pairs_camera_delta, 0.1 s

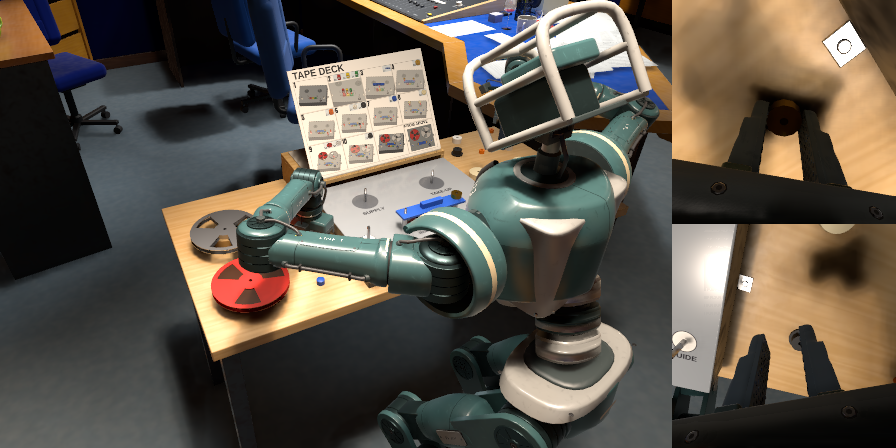R 458 -222 1417, 2 81 58, 57 -49 66, 26. L -62 74 1296, 2 81 59, 89 26 -39, 26. Base. Camera 838, -2 -81 -59

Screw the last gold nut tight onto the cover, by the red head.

R: position x=+0 y=+0 z=+0 | L: position x=+0 y=-3 z=-2 grip=-26 | base forward=+0 left=+0 turn_left=+0.0
